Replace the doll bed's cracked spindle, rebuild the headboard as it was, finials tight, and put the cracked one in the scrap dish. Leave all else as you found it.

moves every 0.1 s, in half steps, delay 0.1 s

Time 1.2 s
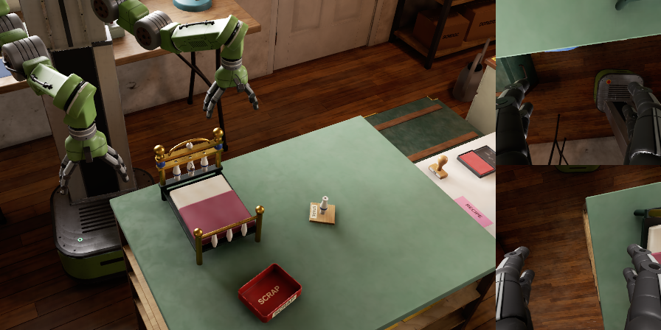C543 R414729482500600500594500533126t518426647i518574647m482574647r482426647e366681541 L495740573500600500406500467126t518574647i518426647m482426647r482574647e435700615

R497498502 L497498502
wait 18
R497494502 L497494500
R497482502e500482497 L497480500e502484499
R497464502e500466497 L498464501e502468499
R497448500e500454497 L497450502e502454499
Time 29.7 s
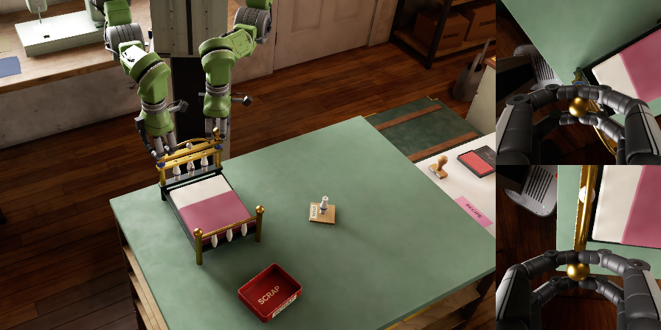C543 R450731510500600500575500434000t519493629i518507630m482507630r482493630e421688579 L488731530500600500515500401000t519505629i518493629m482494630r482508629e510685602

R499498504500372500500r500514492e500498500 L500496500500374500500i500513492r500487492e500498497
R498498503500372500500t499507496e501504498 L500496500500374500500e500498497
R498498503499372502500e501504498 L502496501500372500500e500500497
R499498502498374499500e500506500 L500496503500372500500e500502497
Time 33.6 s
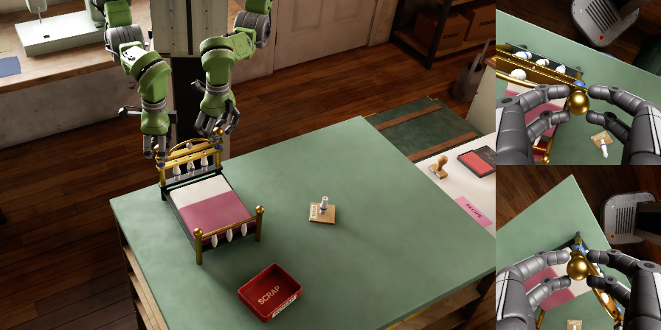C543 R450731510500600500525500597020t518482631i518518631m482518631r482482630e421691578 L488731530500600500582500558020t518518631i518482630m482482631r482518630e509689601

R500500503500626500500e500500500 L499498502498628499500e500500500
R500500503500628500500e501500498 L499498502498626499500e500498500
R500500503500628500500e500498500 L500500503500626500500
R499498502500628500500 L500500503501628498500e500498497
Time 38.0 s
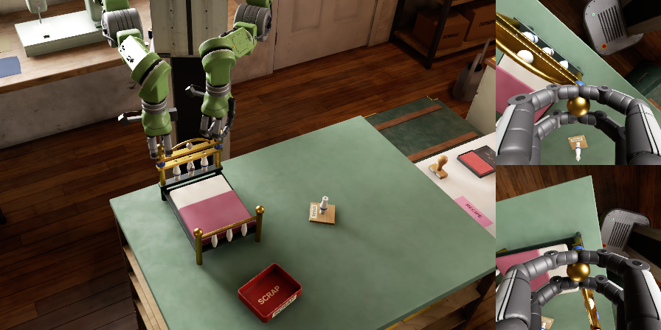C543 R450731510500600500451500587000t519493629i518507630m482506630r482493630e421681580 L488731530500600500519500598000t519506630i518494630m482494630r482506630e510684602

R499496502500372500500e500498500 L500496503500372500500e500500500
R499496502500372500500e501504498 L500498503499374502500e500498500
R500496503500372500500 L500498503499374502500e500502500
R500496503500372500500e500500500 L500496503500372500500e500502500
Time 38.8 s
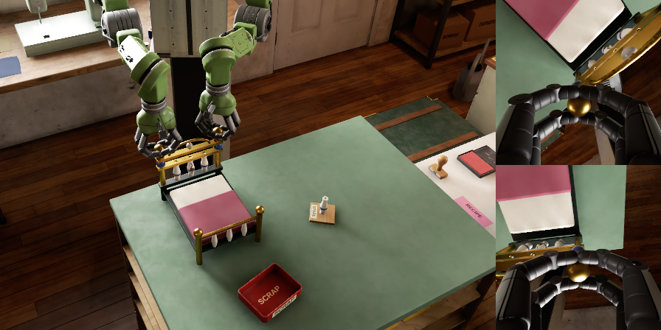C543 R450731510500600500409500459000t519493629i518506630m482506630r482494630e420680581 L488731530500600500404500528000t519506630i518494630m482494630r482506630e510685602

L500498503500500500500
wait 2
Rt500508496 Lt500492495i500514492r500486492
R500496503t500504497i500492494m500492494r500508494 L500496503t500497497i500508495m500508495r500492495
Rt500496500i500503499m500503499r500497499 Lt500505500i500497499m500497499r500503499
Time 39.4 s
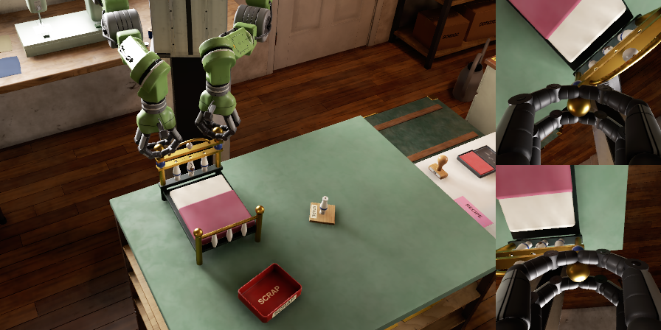C543 R450731510500600500409500459000t519493629i518506630m482506630r482493630e420680580 L488731530500600500404500528000t519507630i518494630m482494630r482506630e510685602

R500496503500508500500t500490501i500510500m500511500r500490500 L500496503500508500500t500510500i500489500m500489500r500510500
R500494503500550500500t500490502i500511501m500511501r500489501 L499496502500550500500t500510501i500488501m500488501r500511501
R500494503500596500500t500492501i500511501m500511501r500490501 L499494502500596500500t500509501i500489501m500489501r500511501
R500498503500622500500t500498500i500505501m500505501r500495501 L500498503500622500500t499503501i500495501m500495501r500505501
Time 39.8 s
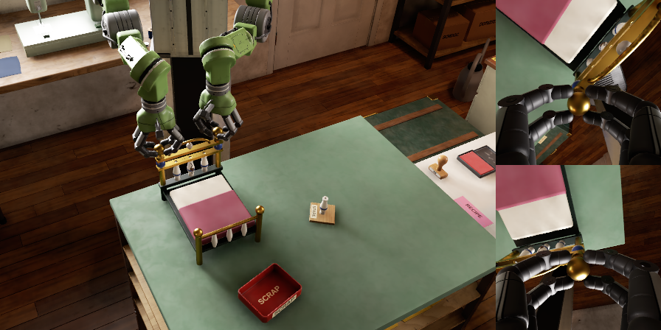C543 R450730510500600500402500481017t519483631i518515630m482516630r482484630e420681580 L488731530500600500413500549016t519517630i518484631m482484630r482516630e510685602

R499500502500626500500i500501500m500501500r500499500 L500500503500626500500i500499500m500499500r500501500
R499500502500628500500m500499500r500501500 L499500502500628500500t500499500m500501500r500499500
R499498502500628500500 L499498502500628500500e500504497
R499500502500628500500 L499498502500626500500i500501500r500499500
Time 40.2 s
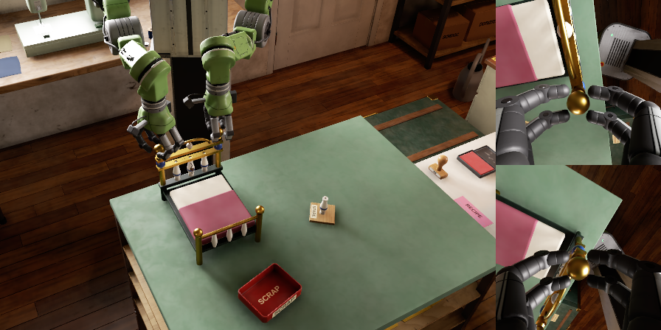C543 R450730510500600500431500573020t519482630i518518631m482518631r482482630e421686579 L488730530500600500495500600020t519518631i518482631m482482631r482518631e509689601

R500500503500626500500 L500500503500626500500e500494500
R500498503500626500500 L499498502500628500500
R500498503500628500500e502510494 L500500503500628500500e498498499
R499500502501628498500e500502497 L499500502500628500500e500498500
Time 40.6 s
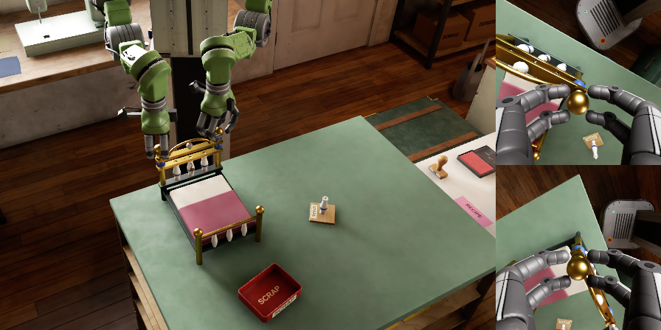C543 R450730510500600499514501599020t519482630i518518631m482518631r482482630e421690578 L488730530500600500575500566020t519518631i518482631m482482631r482518631e509689601

R499500502501628498500 L500498503498628499500
R499498502500626500500e501500498 L499498502498628499500e500502500
R500498503500626500500e500496500 L499498502500626500500
R500498503500626500500e500498500 L500500503501626498500e500498497
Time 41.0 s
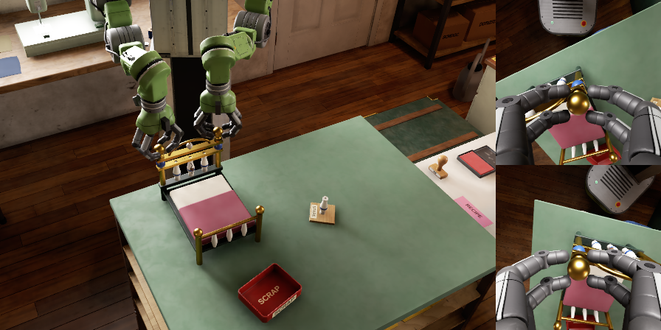C543 R450730510500600500586500551020t519482630i518518631m482518631r482482630e421690578 L488730530500600500599500483020t519518631i518482631m482482631r482518631e509689601

R500502503500628500500e501504498 L500500503498628499500e500498500
R500498500500628500500e501500498 L499498502500628500500e500496500
R499500502501628498500e500498500 L500500503500628500500e498502499
R499498502501628498500 L500498503500628500500e500496500
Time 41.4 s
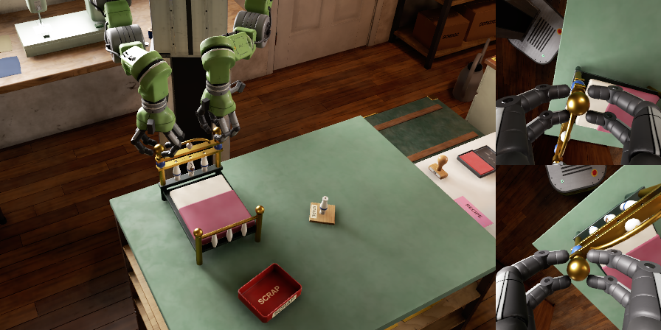C543 R450730510500600500593500464020t519482630i518518631m482518631r482482630e421690578 L488730530500600500548500412020t519518631i518482631m482482631r482518631e509689601

R500498503500628500500e500502500 L499498502498628499500e500500500
R500498503500628500500e500498500 L499498502498628499500e500502500
R500498503500628500500e498492503 L499498502500628500500
R499500502500628500500e500494500 L500500503500626500500e498510496
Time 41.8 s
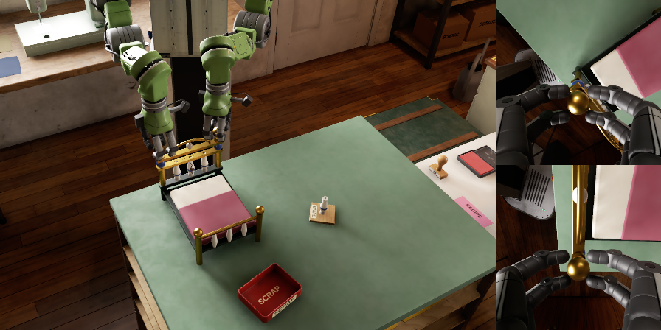C543 R450730510500600500530500405020t519482630i518518631m482518631r482482630e421690578 L488730530500600500461500408020t519518631i518482631m482482631r482518631e509689601

R499498502500620500500 L500498500500618500500
R499498502500576500500e501518496 L500500503500578500500e498504496
R499500502498532499500
hold
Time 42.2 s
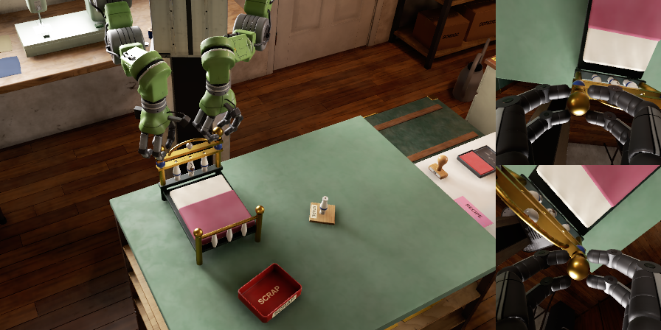C543 R450731510500600500474500404020t519482630i518518631m482518631r482482630e422693578 L488731530500600500417500444020t519518631i518482631m482482631r482518631e509691600

R500498503500500500500 L499496502498500499500
hold
hold
R499500502t500502500i500497500m500497500r500503500 L500502503t500497500i500503500m500503500r500497500
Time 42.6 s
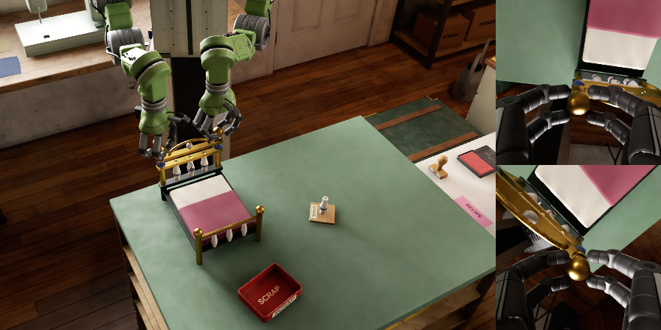C543 R450730510500600500473500404020t519482630i518518631m482518631r482482630e422692578 L488730530500600500417500444020t519518631i518482631m482482631r482518631e509691600

R499502502t500504500i500495500m500495500r500505500 Lt500495500i500505500m500505500r500495500
Rt500504500i500495500m500495500r500505500 L499502502i500505500m500505500r500495500
Rt500504500i500495500m500495500r500505500 L499500502t500496500i500505500m500505500r500495500
Rt500503500i500495500m500495500r500505500 Lt500497500i500505500m500505500r500495500
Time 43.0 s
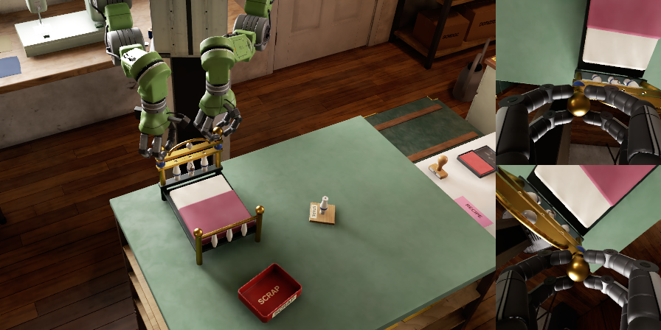C543 R450731510500600500474500404012t519486630i518514631m482513631r482487631e422693578 L488731530500600500417500444010t519513631i518487631m482487631r482513631e509691600

Rt500503500i500495500m500495500r500505500 Lt500497500i500505500m500505500r500495500
Rt500503500i500499500m500495500r500500499 Lt500496500i500506500m500505500r500495500
R500500503500492500500t500504500m500494500r500499500 L500500503500492500500i500506499m500506499r500494499
R500500503500450500500t500504500i500501499 L500500503500450500500t500495499
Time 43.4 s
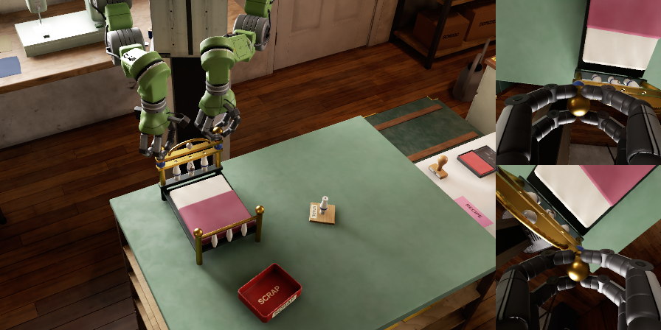C543 R450731510500600500475500403005t519490631i518511631m482509632r482489631e422693578 L488731530500600500418500442002t519510631i518491632m482491632r482509632e509691601

R500500503500404500500t500505500 L500500503500404500500t500495499r500495499
R500500503500378500500t500505500m500497499 L500500503500378500500t500499499i500502499m500502499r500498499
R500500503499372502500t500502498i500494497m500494496r500506497 L500500503500372500500t500496496i500508495m500508495r500492495e502484504
R500500503499372502500t499505495i500488494m500489492r500511494 L502500501499372502500t500492494i500514491m500513491r500486491
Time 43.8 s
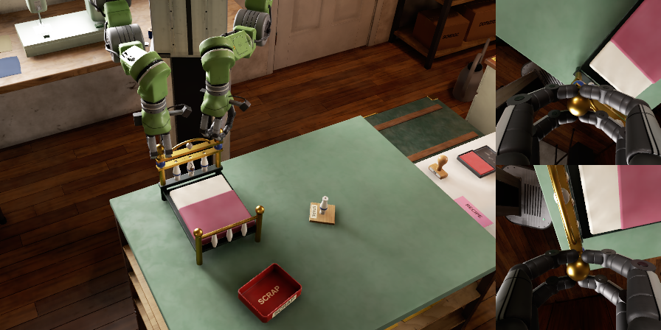C543 R450731510500600500549500413002t519494631i518511630m482506632r482489631e421689579 L488731530500600500481500402000t519509631i518493631m482492631r482508632e510687601

R500500503500374500500t499507493i500485491m500485489r500514491 L500500500499374502500t500489493i500516489m500516489r500483489
R500498503500372500500t500508494i500486492m500485490r500513492 L502498501500372500500e500484503
R500496503500372500500r500512493 L500496503500372500500t499492495i500515491m500515491r500486491e500496497
R500496503500372500500 L502496501500374500500e500500497
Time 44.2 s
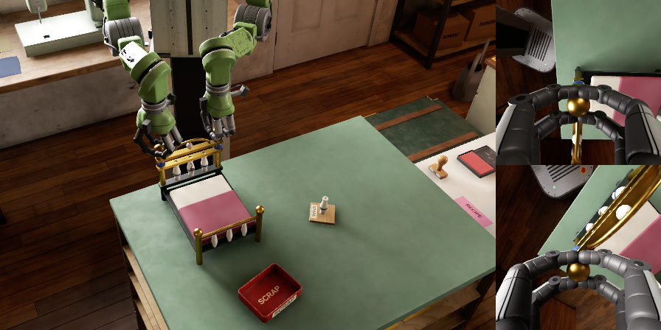C543 R450731510500600500599500485000t519494629i518507629m482505630r482493629e421685580 L488731530500600500565500424000t519506630i518494630m482494630r482506630e510684602

R499496502500374500500 L502498501500374500500e500498500
R498496503498374499500 L500498503500372500500e498498499
R499496502498374499500 L500498503500372500500e500502497
R499496502500372500500e500496500 L500498503500372500500e500502500
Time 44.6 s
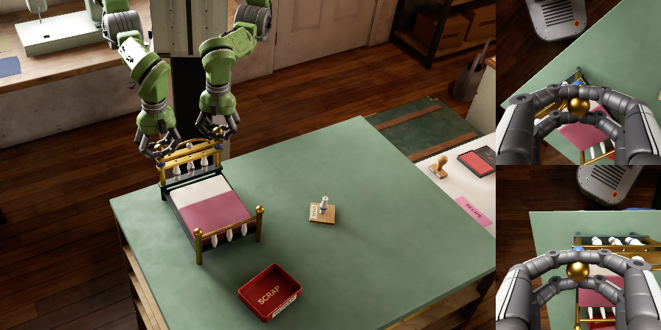C543 R450731510500600500574499567000t519495629i518507629m482504630r482492629e420680580 L488731530500600500600500504000t518506630i518494630m482494630r482506630e510684602

R499496502499372502500 L500498503500374500500e500498500
R499496502497372500500e500504500 L500498503500372500500e500500500
R499496502498372499500e500504500 L500498503500372500500e500500500
R499496502500372500500 L500498503500372500500e500504500
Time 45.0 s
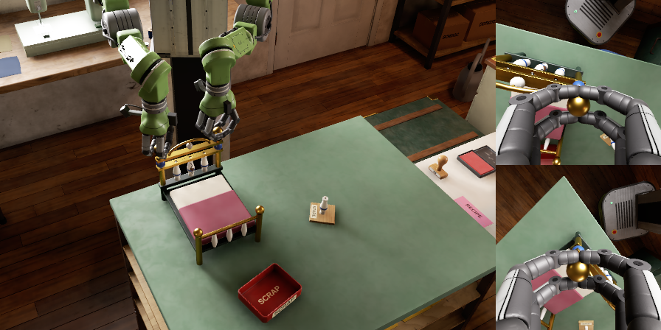C543 R450731510500600500504500600000t519495629i518507629m482504630r482493629e421680581 L488731530500600500568500574000t518506630i518494630m482494630r482506630e510684602

R499496502500374500500e501500498 L500498503500374500500e500498500
R499496502500372500500e501506498 L500498503500372500500e500498500
R499496502498372499500 L500498503500372500500e500502500
R500494500500372500500e501498498 L500496503500372500500e500502500
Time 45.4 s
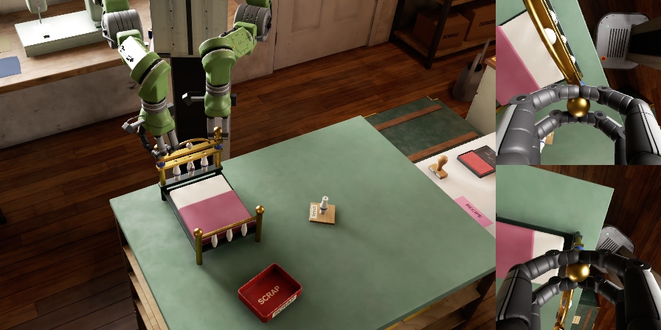C543 R450731510500600500417500556000t519495629i518507629m482504630r482493629e420680580 L488731530500600501474500596000t518506630i518494630m482494630r482506630e510684602

R500494503500372500500e501504498 L500496503498372499500e502498501
R500496503500372500500 L500496503498372499500e500502500
R500494503500374500500e500498500 L500496503500374500500e500498500
R500496503500372500500 L500496503499372502500e500494500
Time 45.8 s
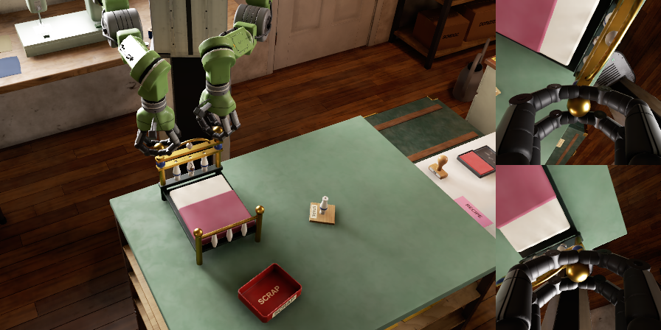C543 R450730510500600500402500481000t519495629i518507629m482504630r482492629e421680580 L488730530500600500413500549000t518506630i518495630m482494630r482506630e510684602

R500498503500380500500e501502498 L499496502499380502500e500496500
R500496503500422500500 L499496502500422500500
R498500503500468500500
R499496502
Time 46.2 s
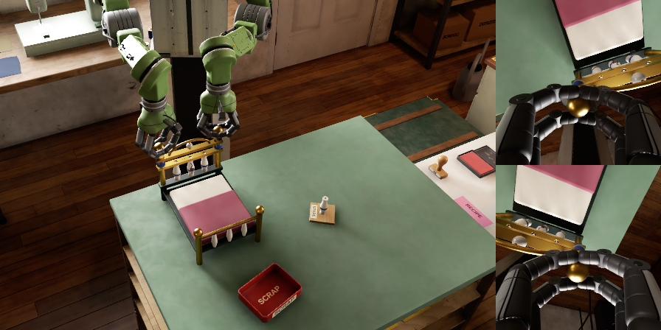C543 R450730510500600500436500423000t519495629i518507629m482504630r482492629e421679580 L488730530500600500401500484000t518506630i518495630m482494630r482506630e510683602

Rt499505497i500492496m500490494r500508496 L499498502500500500500
hold
hold
R500488497500512500500r500509496 L507488508498532499500
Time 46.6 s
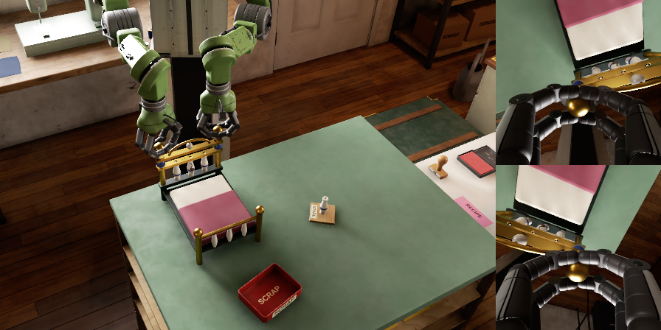C543 R450730510500600500436500423000t519494630i518507629m482504630r482492629e421679580 L488730530500600500401500483000t518506630i518495630m482494630r482506630e510683602

R500480490500522500500 L519478511498564499500e502506507
R502480474500530500500 L537480517500592500500
R503490458500534500500t500506496i500491495m500489493r500509495 L554492524500606500500
R505494439500542500500t500507496i500489494m500487492r500511494 L563496529500614500500
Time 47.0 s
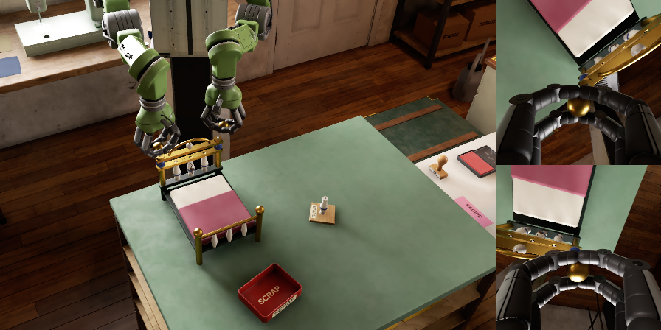C543 R450727505500600500422500437000t519494630i518507629m482505631r482492629e422679575 L495727533500600499408500540000t518506630i518495630m482494630r482506630e511685606

R503498428500548500500t500508495i500488493m500486491r500512493 L566500531501616498500
R502498422498552499500i500487492m500485490r500513492 L563504529501618498500
R502502420497556500500 L557510527501620498500
R503510421497562500500 L550518524501620498500
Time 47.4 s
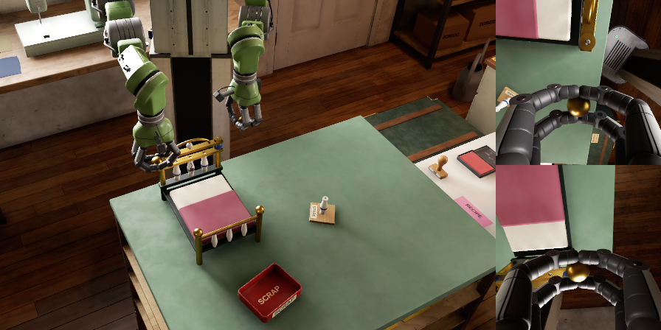C543 R451727489500600501405500469000t519494630i518507630m482504630r482493629e426677560 L508728538500600499468500595000t518506630i518495630m482494630r482506630e511690612

R503520425497566500500e509498460 L542526521501620498500e496514519
R501536434498570499500 L534534518501618498500
R502552447498574499500e505498466 L527542514501618498500e495520514
R501568461498572499500 L517552510500620500500
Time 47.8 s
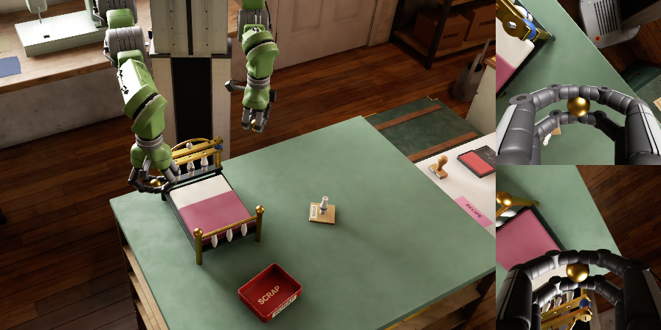C543 R452734475500600501401500517000t519494630i518507630m482504630r482493629e429676548 L515735542500600500548500587000t518506630i518495630m482494630r482506630e510695615

R501578478497568500500 L510558507500620500500
R499580492497562500500 L505564504498620499500
R500582500497558500500 L500568503498620499500
R499584502498556499500 L499570504500620500500
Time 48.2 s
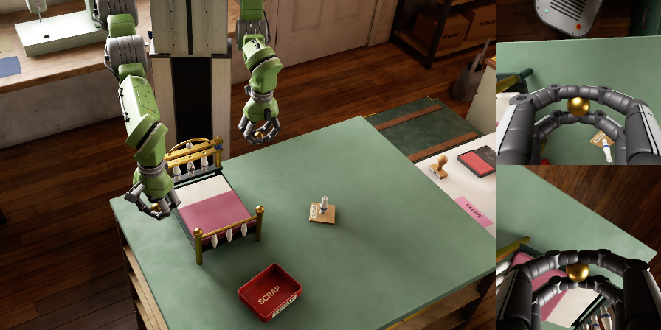C543 R452751472500600501419499558000t519494630i518507630m482504630r482493629e429681545 L517748542500600500598500522000t518506630i518495630m482494630r482506630e509704617

R499582504498554499500 L498570503500618500500
R498576503497550500500 L499572502498618499500
R499568504497544500500 L499570502498618499500
R500552503498534499500 L500564503498610499500
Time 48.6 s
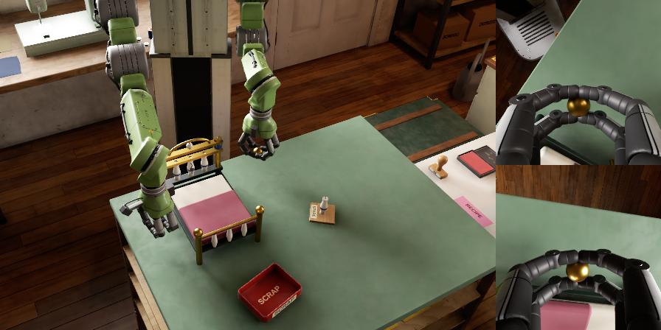C543 R452766472499600501444499583000t519494630i518507630m482504630r482493629e430684543 L517763542500600500582500443000t518506630i518495630m482494630r482506630e509709618

R500538503498524499500 L500556503498596499500
R499528502 L498544503498562499500
R499522504 L498534503500528500500
R498512503 L498518503
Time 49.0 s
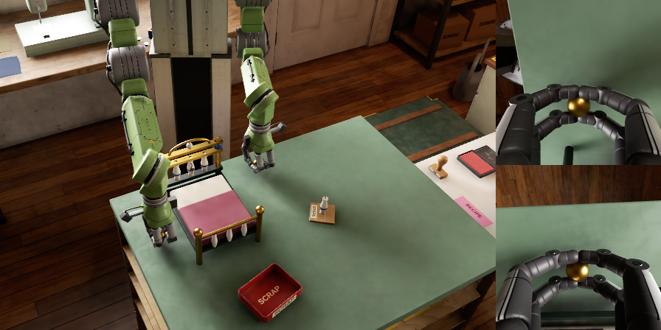C543 R452774472500600500453500588000t519494630i518507630m482504630r482493629e430684541 L517773542500600501547500412000t518506630i518495630m482494630r482506630e509711619

hold
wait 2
Ri500488493m500486491 L499502502i500514491
Rt500500498i500497497m500496496r500504497 Lt500500498i500505496m500505496r500495496
Rt500486502i500513501m500514500r500488501 Lt500514501i500487500m500488500r500513500
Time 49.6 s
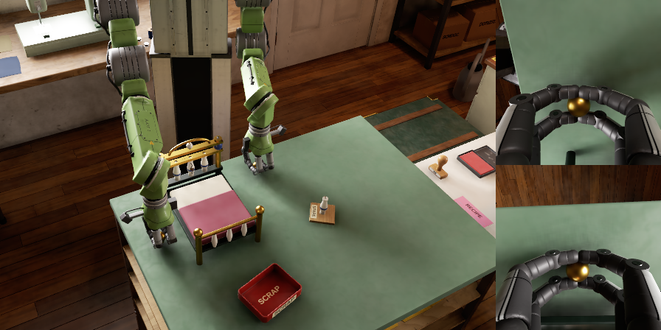C543 R452774472500600500453500588000t519494630i518506629m482504630r482492629e431684541 L517774542500600500547500412000t518507630i518495630m482494630r482506630e509711619

Rt500475502i500525502m500527501r500477502 Lt500524502i500474501m500475501r500525501
Rt500474502i500527502m500529501r500474502 Lt500525504i500472502m500473502r500527502
R499496502t499486500i500521501m500523501r500484501 L499496502t500515502
R499478502i500508500m500508500 L499480502t500505500i500493500m500493500r500507500
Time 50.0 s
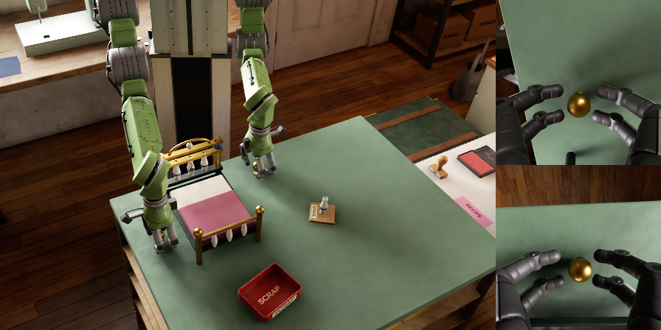C543 R452774472500600500453500588049t519467632i518532631m482532631r482469631e430684541 L517774542500600500547500412048t518533633i518469631m482469631r482531631e509711619

R500454503i500501500m500501500r500499500 L500462503r500501500
R499428504t500501500i500498500m500498500 L500440503t500499499
R498410503 L499426504t500499499
R499398502e496492509 L499414502
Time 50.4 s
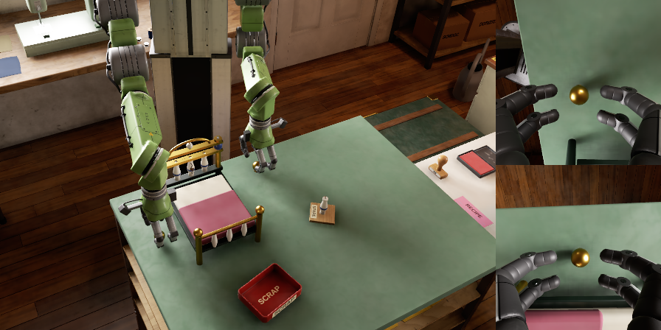C543 R452761472500600499453501588050t518468631i518533631m482533631r482468631e429685545 L517763542500600500547500412050t518533632i518467631m482467631r482533631e509709619

R499394504 L499410502500502500500
R498396513 L497408498
R496402526 L491410496
R492414549 L474414491e506454475
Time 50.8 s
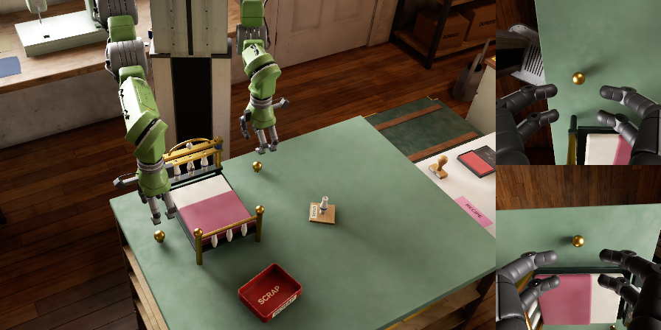C543 R452741474500600499453501588050t518468631i518533631m482533631r482468631e428683548 L516745542500600499546500411049t518533631i518467631m482467631r482533631e510705616

R487430572 L458422487e508440476
R484456593 L441438479e507438473
R483478601 L428456473e506448468
R483492601 L424472469e502458464
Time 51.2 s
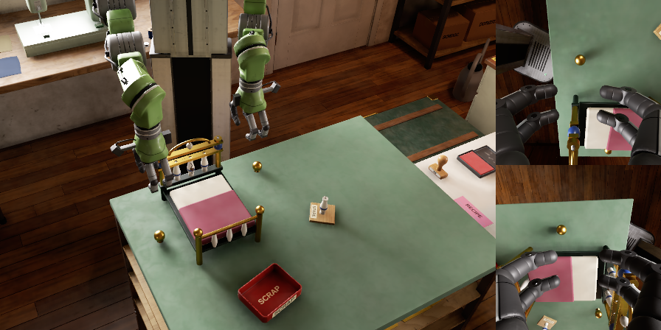C543 R449730491500600499453501588049t518468631i518533631m482533631r482468631e425686563 L505732538500600500546500411049t518533631i518467631m482467631r482533631e511693611

R483498594 L427486471e499468464
R486502577 L442494475e497482470
R490502557 L457498481
R496500532 L477498491
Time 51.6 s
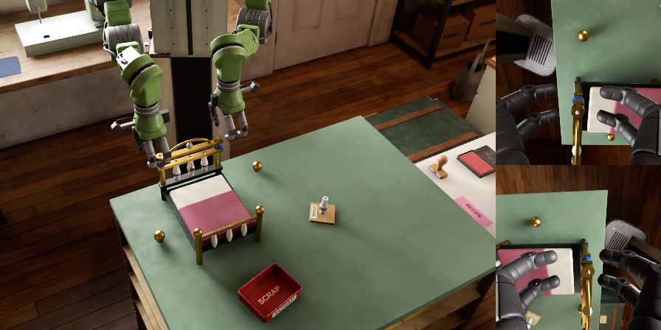C543 R446730507500600499453501588049t518468631i518533631m482533631r482468631e421689577 L493730532501600500546500411049t518533631i518467631m482467631r482533631e510689604

hold
R500500503
hold
hold
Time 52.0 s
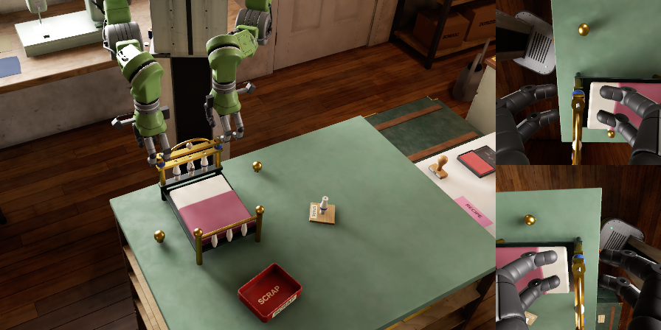C543 R446730508500600500453500588049t518468631i518533631m482533631r482468631e420688578 L492730532500600500546500411049t518533631i518467631m482467631r482533631e510689604

hold
R499516502t500505499i500494499m500494499r500506499 L499516502t500495499i500506499m500506499r500494499
R499532502t500510499i500488499m500488499r500511499 L499530502t500489499i500512499m500512499r500489499
R499534502t500510500i500488500m500489500r500512500 L499534502t500489500r500489500e500528500
